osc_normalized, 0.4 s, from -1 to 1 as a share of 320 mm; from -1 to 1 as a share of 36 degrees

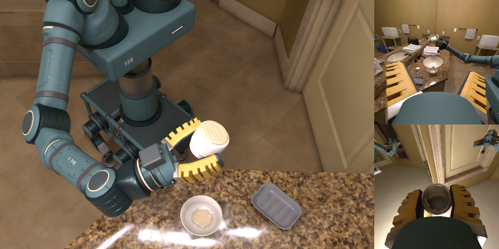R 654 -301 391, 43 83 37, -89 46 0, 49. L 539 195 471, 18 -98 -7, -98 -18 -11, 87. Camera 834 -550 890, -39 42 -82, 72 70 2

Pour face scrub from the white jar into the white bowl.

[0.000, 0.000, -0.513, 0.000, 0.000, 0.000, 0.09, 0.000, 0.000, 0.000, 0.000, 0.000, 0.000, -1.00]
